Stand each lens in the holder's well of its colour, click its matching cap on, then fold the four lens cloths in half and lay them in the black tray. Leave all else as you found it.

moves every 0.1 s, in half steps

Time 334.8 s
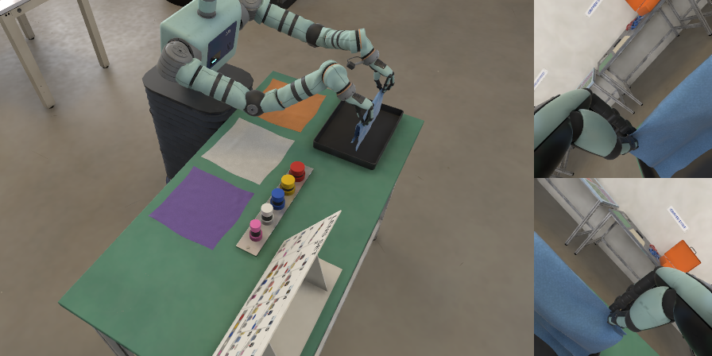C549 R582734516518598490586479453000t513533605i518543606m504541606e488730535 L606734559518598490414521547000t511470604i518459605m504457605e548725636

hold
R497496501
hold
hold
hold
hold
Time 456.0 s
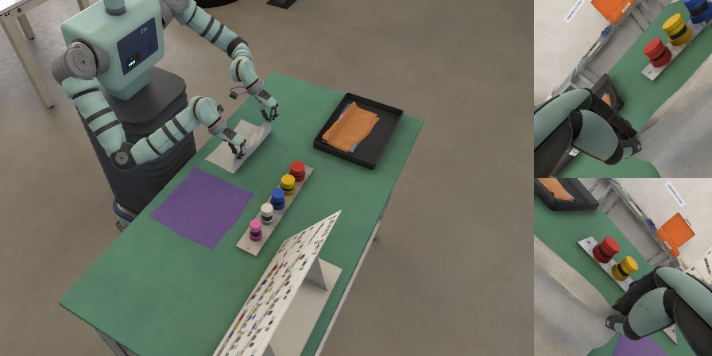C549 R476750492513599493586485451000t513528604i517540604m504537605e386736476 L502750537513599492414515548000t513474604i517462604m504463605e468732624

R469482518496498494500 L465480521497498492500
R469484518498498495500e483508498 L465482521496498494500
R468490520497498496500e483508498 L465490521497498496500
R468496520496498498500 L466496519499498497500
R471504519498498499500 L466504519
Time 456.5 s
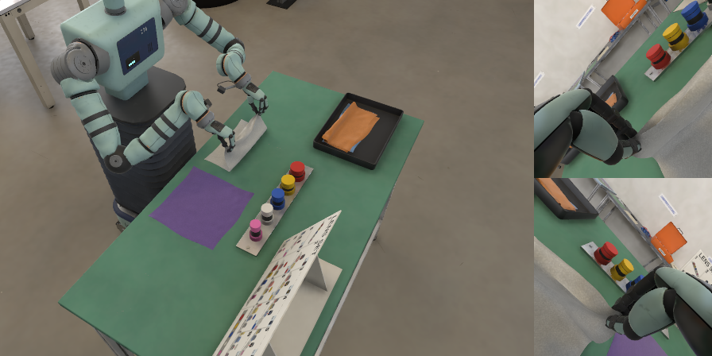C549 R468748497518598490586479454000t513528604i517539604m504537605e381739477 L493747543518598490414521546000t513474604i517462604m504463605e464736628

R471510519 L466510519500498500500
R469512518500498500500 L466512519e484514514
R472512517 L466514519502498501500e484512514
R474514516502498501500 L469514518e482512514
R475516515501498503500 L472516517502498501500e483512512
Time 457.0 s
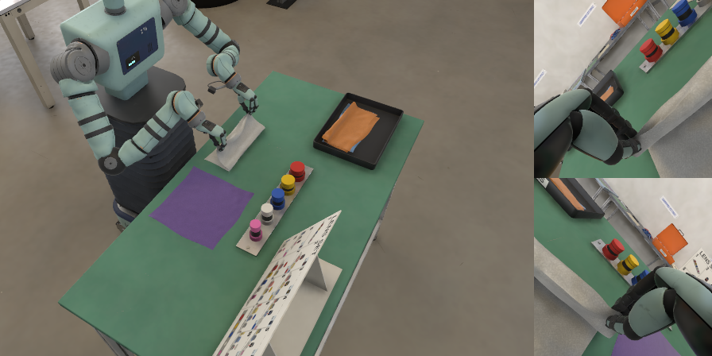C549 R460751502519598491587479455000t513528604i517539604m504537605e375743478 L484751548518598491413521545000t513474604i517462604m504463605e459740632

R476518513501498503500 L474518516501498503500
R479520512501498503500 L478518514501498503500
R479518512501498503500 L477520511501498503500
R479518512501498503500 L477518511501498503500
R481518511 L479516512
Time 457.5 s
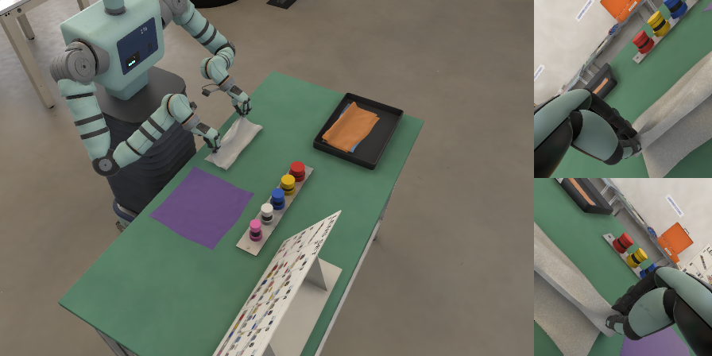C549 R454757505517598491588481457000t513528604i517539604m504537605e369745479 L478757551516598492412518543000t513474604i517462604m504463605e454743635

R484518510501500503500 L481516511501500503500
R485516508503500504500 L484516510
R485514508e489498495 L485514508502498501500
R487514509e490498493 L485514508502498501500
R488512507500498500500e490502497 L487514509
